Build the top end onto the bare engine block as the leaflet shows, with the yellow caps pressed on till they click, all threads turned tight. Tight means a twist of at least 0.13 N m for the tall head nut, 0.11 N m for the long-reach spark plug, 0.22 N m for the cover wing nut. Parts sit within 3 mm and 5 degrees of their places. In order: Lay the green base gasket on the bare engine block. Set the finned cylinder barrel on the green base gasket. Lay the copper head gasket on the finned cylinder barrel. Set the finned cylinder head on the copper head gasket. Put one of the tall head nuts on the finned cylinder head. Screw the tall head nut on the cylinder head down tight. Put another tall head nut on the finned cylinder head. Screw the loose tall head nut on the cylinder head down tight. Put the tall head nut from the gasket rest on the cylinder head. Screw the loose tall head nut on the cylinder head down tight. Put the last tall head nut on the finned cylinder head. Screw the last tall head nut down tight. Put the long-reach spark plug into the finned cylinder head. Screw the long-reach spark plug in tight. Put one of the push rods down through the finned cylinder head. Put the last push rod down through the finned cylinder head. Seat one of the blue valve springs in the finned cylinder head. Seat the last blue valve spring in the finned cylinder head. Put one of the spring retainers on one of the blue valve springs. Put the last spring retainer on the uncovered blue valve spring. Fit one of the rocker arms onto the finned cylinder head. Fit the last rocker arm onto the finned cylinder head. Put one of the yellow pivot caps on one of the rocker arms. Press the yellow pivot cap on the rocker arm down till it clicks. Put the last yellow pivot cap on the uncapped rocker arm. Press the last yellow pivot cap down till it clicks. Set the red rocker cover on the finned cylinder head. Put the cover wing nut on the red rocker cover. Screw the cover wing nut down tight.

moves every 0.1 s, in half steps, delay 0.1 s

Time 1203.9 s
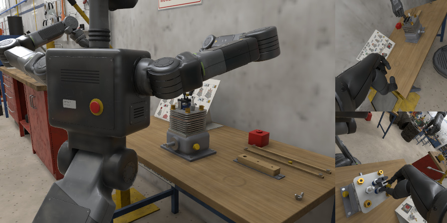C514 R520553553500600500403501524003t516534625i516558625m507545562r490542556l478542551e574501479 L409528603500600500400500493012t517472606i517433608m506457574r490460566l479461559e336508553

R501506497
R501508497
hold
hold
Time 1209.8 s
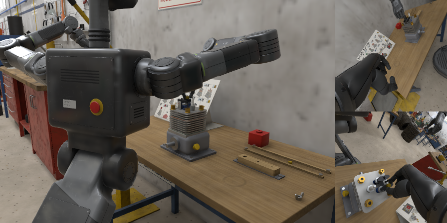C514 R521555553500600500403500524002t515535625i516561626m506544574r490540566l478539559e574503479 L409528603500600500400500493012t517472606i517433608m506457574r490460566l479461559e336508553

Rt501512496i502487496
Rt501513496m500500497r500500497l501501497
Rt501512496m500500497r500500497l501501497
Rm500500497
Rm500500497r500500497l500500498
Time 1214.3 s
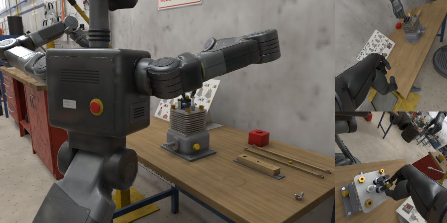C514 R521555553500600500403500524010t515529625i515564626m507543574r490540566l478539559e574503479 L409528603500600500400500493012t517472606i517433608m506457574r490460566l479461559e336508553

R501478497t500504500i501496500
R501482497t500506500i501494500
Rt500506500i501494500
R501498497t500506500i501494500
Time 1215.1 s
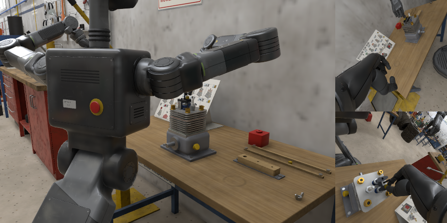C514 R521552553500600500403500524000t515540625i517554626m507543574r490540566l478539559e574502479 L409528603500600500400500493012t517472606i517433608m506457574r490460566l479461559e336508553

R501514497t501510496i502489496m500500497r500500497l501500498
R501518497t500505498i501494498
R500516496m500500497r500500497l501500497
R502518495t501508498i501492497m500500497r500500497
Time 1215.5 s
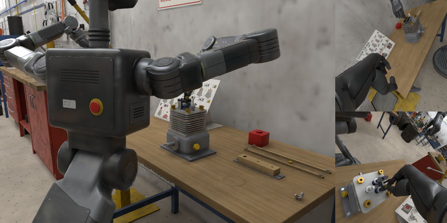C514 R521553553499600500403499524000t515541624i517552626m507543572r490540564l479539558e574502479 L409528603500600500400500493012t517472606i517433608m506457574r490460566l479461559e336508553

R505522496i501492497m500500497l500501498
R505524496t501510497i501491497m500500497r500500497l500501498
R505528496t501511496i502489496m500500497l500501498
R504530498t501512496i502488496m500500497r500501497l500501498
R504532498
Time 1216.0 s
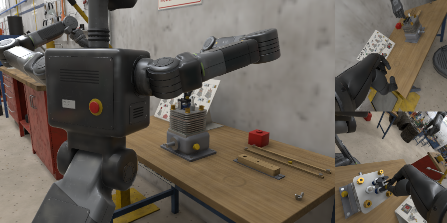C514 R521553553499600501403499524000t515542624i517551626m507544567r490540560l479540554e574503479 L409528602500600500400500493012t517472606i517433608m506457574r490460566l479461559e336508553

Rm500501498r500501498l500501498
R505534496m500501498r500501498l500501498
Rm500501498r500501498
R503536496
R503538496r500501499
R503540496
Rm500500499
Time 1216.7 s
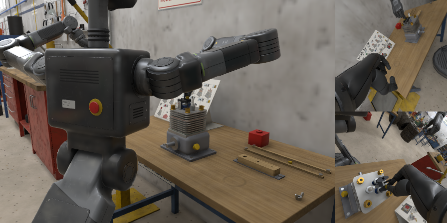C514 R521554553500600501403499524000t515542624i517551625m507545563r490543556l478542551e574503479 L409528602500600500400500493012t517472606i517433608m506457574r490460566l479461559e336508553

R504542498
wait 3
R505524496e500500500
R505508496
R503496496t501506497i501494497m500500503r500500502l501499501
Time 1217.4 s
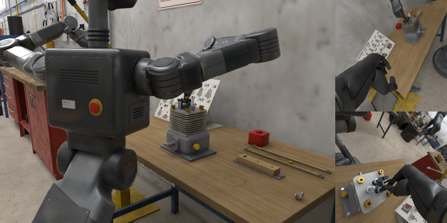C514 R521553553500600501403500524000t514542624i517551626m507545562r490543556l478542551e574502479 L409528602500600500400500493012t517472606i517433608m506457574r490460566l479461559e336508553

R503488496t501496500i500505500m500499506r500497504l501498505
R503486496t500489500i498514501m500499510r500498505l500499505
R500492496t501490500i498518501m500499509r500499504l500499504
R501508497i498516499r500500503
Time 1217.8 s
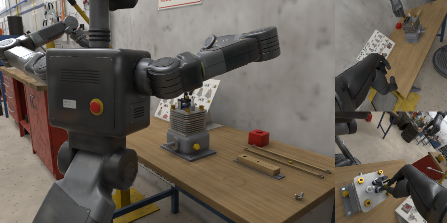C514 R521552553500600500403500524001t515535624i516558627m507543570r490540561l478540556e574501479 L409528603500600500400500493012t517472606i517433608m506457574r490460566l479461559e336508553

R501522497t500505500i500495499r500500505l501499503
R502520499t500506500i501493499
Rt500506500
Rt500501499i500497499
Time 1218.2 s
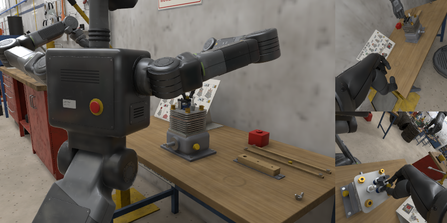C514 R521555553500600500403500524003t515535625i515561626m507543574r490540566l479539559e574502479 L409528603500600500400500493012t517472606i517433608m506457574r490460566l479461559e336508553

Rt500506498i501492498m500500499r500500499
Rt501510497i502488497m500500497r500500497l500500498
Rt501512496i502487496
Rm500500497r500500497l501500497
Rm500500497r500500497
R501500497m500500497l501501498
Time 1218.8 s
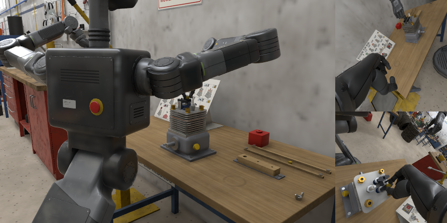C514 R521555553500600500403500524001t515536624i516560626m507544571r490540563l479539557e574502479 L409528603500600500400500493012t517472606i517433608m506457574r490460566l479461559e336508553

Rm500500497r500500497l500500498
hold
R501498497t501511497m500500497r500500497l500500498
R501496497
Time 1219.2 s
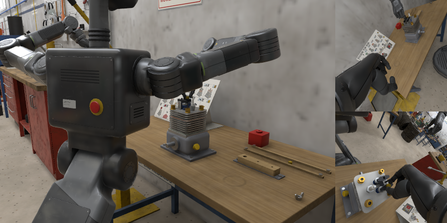C514 R521555553500600500403500524001t515536624i516560626m507544568r491540560l479539554e574502479 L409528603500600500400500493012t517472606i517433608m506457574r490460566l479461559e336508553

Rm500500497r499501498l500501498
hold
Rt501505498i501494498m500501498r499501499l500501499
Rm500501501r500501500l500501500
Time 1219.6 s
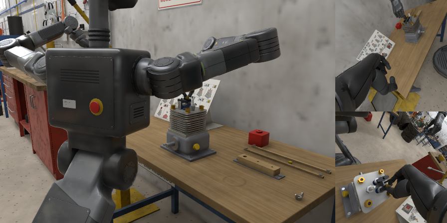C514 R521554553500600500403500524000t515537624i516558625m507544564r490541557l478541552e574502479 L409528603500600500400500493012t517472606i517433608m506457574r490460566l479461559e336508553

hold
Rm499500502r500501502l500500502
Rr500500502
Rm500499501
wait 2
R503496496
R503492496
